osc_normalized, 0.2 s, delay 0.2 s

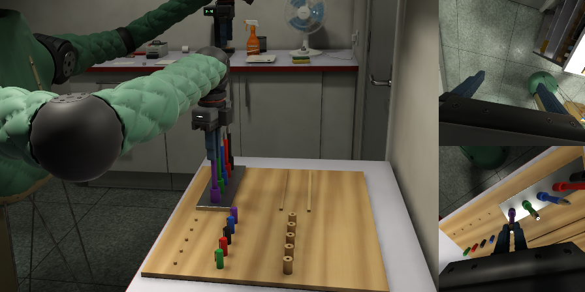R 619 -28 148, -1 0 -100, 29 96 -1, 10. L 538 692 320, 0 0 -100, 0 -100 0, 110. Base. Camera 842 -1095 555, -18 92 -34, 98 18 -4

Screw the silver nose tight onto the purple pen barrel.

[0.000, 0.000, 0.000, 0.000, 0.007, -0.649, 1.00, 0.000, 0.000, 0.000, 0.000, 0.000, 0.000, -1.00, 0.000, 0.000, 0.000]
